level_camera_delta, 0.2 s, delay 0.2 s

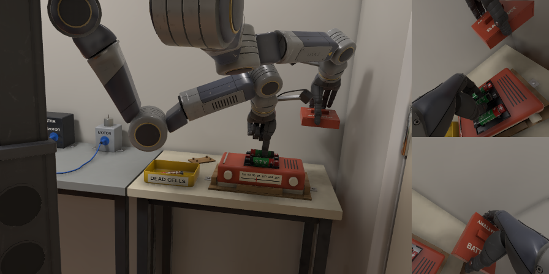R 327 203 1091, 1 100 9, 17 -9 98, 96, tips 15 -13 122, 21 111 121, 4 110 124, -13 110 121, -28 103 103. L 176 295 1013, -1 100 0, -17 0 -99, 3, tips 15 -34 124, 16 -60 125, 7 -45 62, -10 -42 56, -22 -42 51. Base. Camera 395, 1 25 97, 100 -5 0

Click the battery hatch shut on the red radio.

R499499499500500500497t497543501i500476505m501479502r501481504l500501499 L500526499500500500497t504473488i505524489r499501501l500500500 B500500500
